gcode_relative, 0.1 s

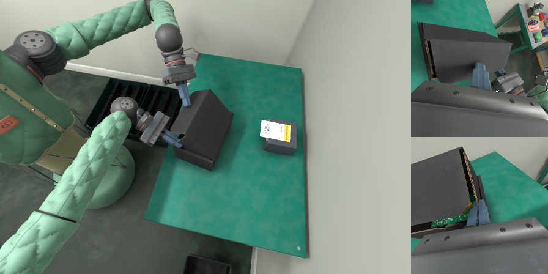R 728 176 119, 89 4 -45, 3 -100 -2, 1. L 700 296 196, 54 -53 -65, -35 -85 40, 0. Base. Camera 937 -53 733, -20 42 -88, 90 44 1

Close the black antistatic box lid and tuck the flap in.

T1 G91 G1 X0.4 Y-0.2 Z-0.4 A0.0 B0.0 C0.0 S0.0
T2 G91 G1 X8.0 Y-1.4 Z11.3 A-1.3 B1.6 C-2.7 S15.0
